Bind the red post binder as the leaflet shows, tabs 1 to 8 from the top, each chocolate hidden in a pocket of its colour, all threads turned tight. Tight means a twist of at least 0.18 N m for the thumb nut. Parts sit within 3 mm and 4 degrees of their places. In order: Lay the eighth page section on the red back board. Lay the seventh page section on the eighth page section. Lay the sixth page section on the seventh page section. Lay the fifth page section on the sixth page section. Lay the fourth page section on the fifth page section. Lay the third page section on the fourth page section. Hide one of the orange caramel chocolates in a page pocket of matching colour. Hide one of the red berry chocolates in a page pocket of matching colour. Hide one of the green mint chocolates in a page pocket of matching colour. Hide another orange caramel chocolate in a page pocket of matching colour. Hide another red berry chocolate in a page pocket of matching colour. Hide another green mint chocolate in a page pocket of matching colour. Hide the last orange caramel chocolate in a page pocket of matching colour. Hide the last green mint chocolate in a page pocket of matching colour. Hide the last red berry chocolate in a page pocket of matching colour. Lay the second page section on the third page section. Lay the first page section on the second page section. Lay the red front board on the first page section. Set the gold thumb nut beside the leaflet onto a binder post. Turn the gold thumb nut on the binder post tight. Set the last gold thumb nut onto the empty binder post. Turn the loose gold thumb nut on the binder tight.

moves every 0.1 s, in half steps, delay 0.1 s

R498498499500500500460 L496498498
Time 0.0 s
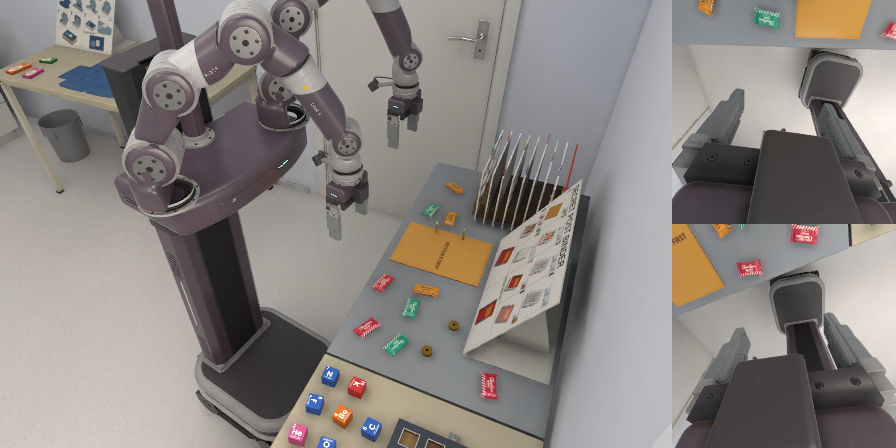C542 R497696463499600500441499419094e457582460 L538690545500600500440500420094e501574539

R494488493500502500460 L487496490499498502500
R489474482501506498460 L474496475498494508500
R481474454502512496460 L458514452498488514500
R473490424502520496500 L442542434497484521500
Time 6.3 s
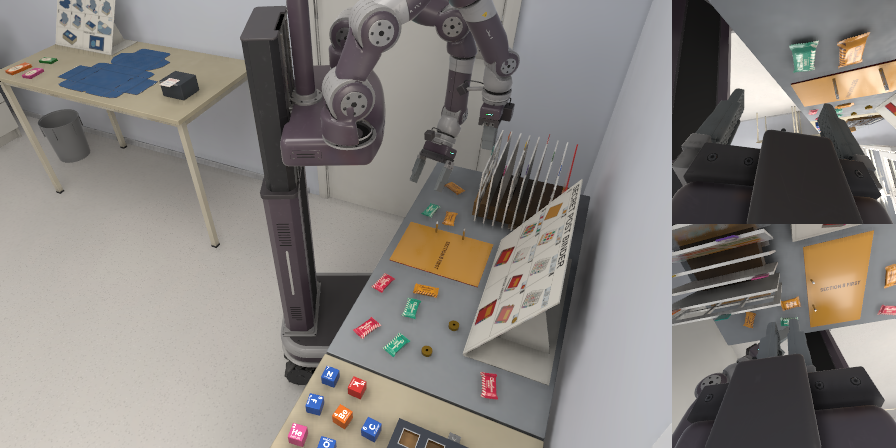C542 R592689527503600499455500411014e548577519 L558739553461577449558478422094e573626585

R566496471487464470500
R579492477487454466500
R582488489487448461500
R583484505490440460500
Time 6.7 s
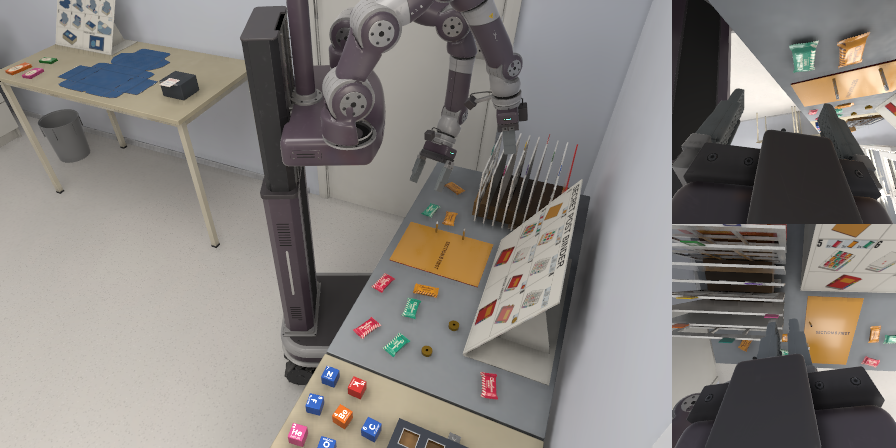C542 R604690522521598493475499403014e550579518 L558739553461577449558478422094e573626585

R573482527493430464500
R556482546495424467500e512510488
R532486550501424474500e510510487
R506496540503432484500e511512481
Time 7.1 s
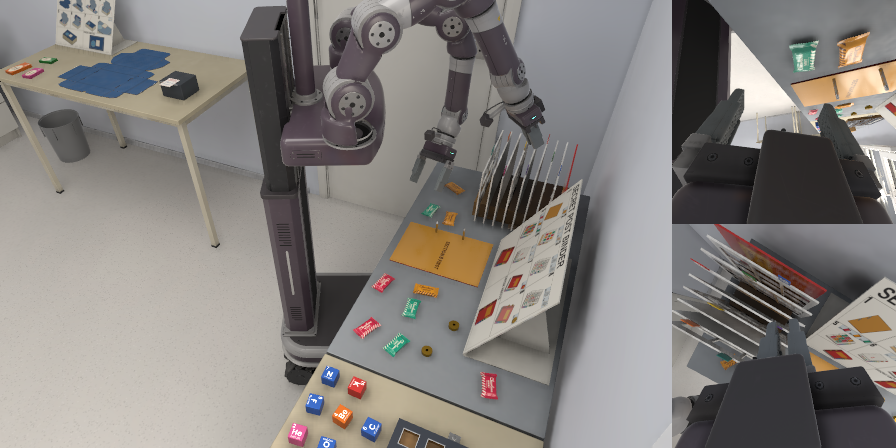C542 R623687526550586508529492404014e552581516 L558739553461577449558478422094e573626585

R486506525503442493500e512512479
R473512516502448501500e513512477
R460516510501452507500e512510479
R453516502502458510500e509510480
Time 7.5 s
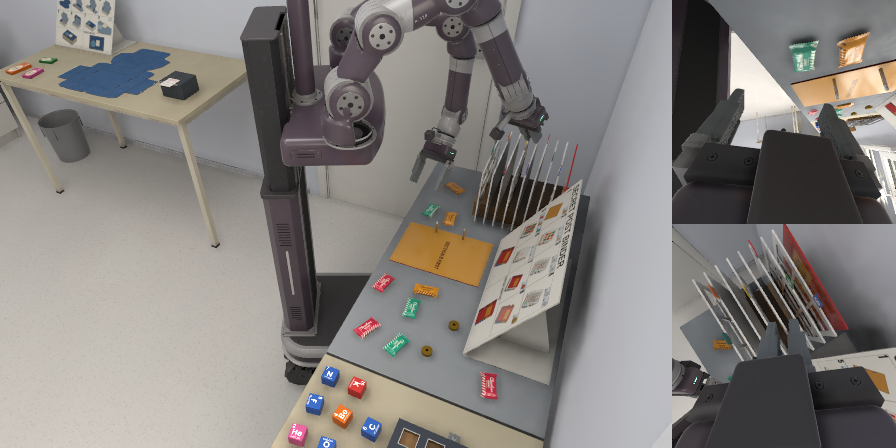C542 R621688533545583532568491427014e554584512 L558739553461577449558478422094e573626585

R453516498499464511500e509510484
R456516495499472513500e508508488
R466512493499480511500
R478506496499488506500
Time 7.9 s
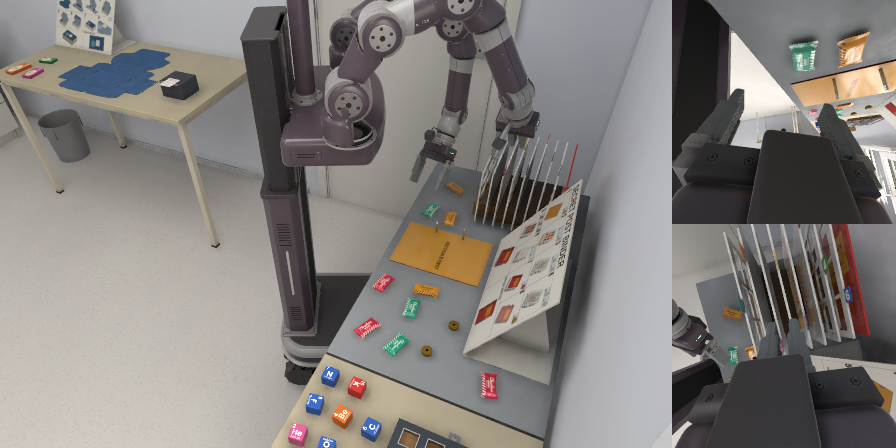C542 R612692533528586543586498449014e555585508 L558739553461577449558478422094e573626585

hold
hold
R497498501
hold
R495506496
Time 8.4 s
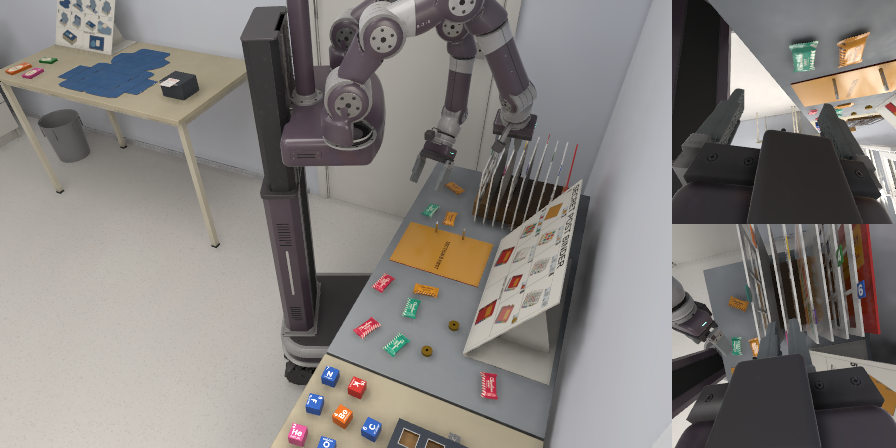C542 R609692532523587544589500454014e556585507 L558739553461577449558478422094e573626585

R491524487500498500500
R490540484
R499542502
R506534516
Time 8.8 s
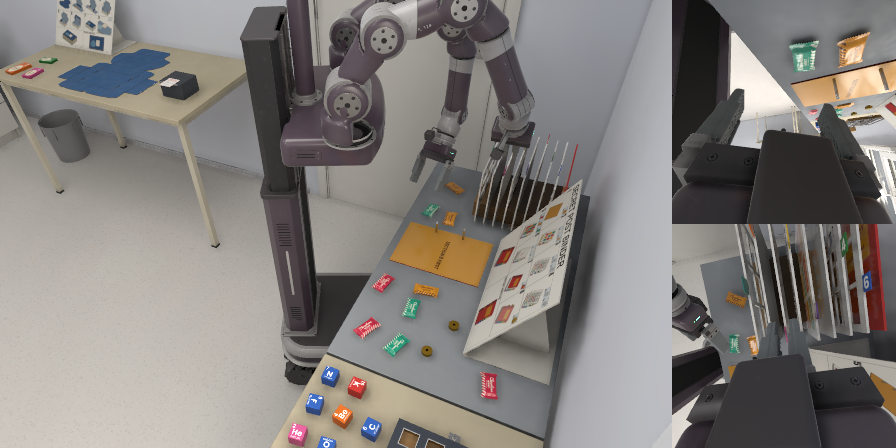C542 R608698530522587545589501454014e558589506 L558739553461577449558478422094e573626585

R502518514
hold
hold
R498498499
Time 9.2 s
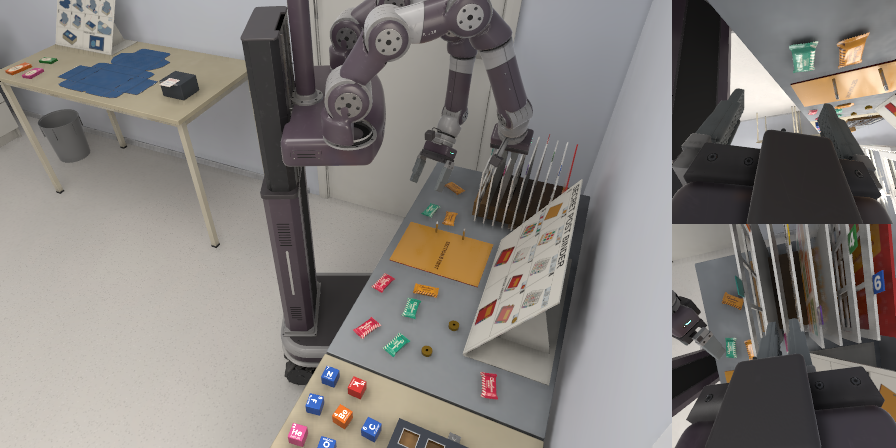C542 R609703532522587545589500454014e560593507 L558739553461577449558478422094e573626585

R500504504
R502514514
R504526524
R507532532
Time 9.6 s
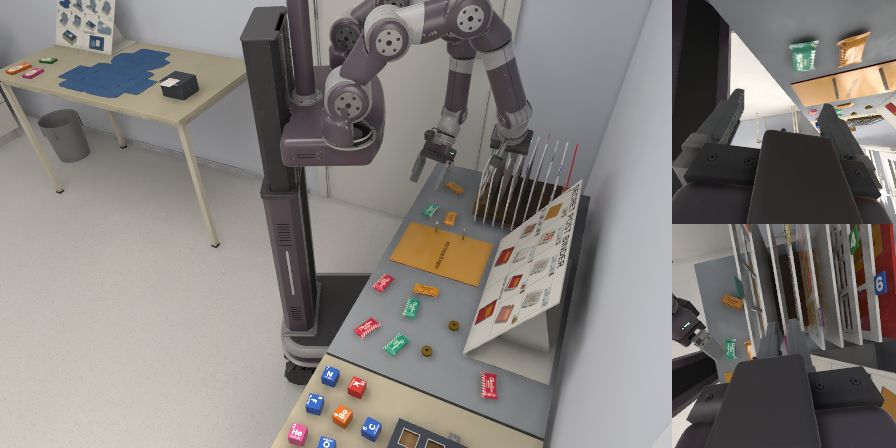C542 R609704533523587545589500454014e561594508 L558739553461577449558478422094e573626585

R512534532
R513532530
R512530527
R509524524
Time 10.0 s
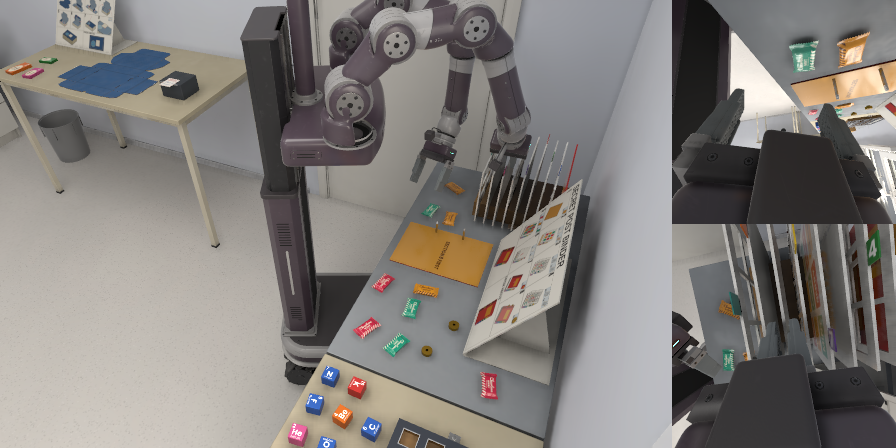C542 R612712540522587544589501454014e565601512 L558739553461577449558478422094e573626585

R505516518
hold
hold
R498498499
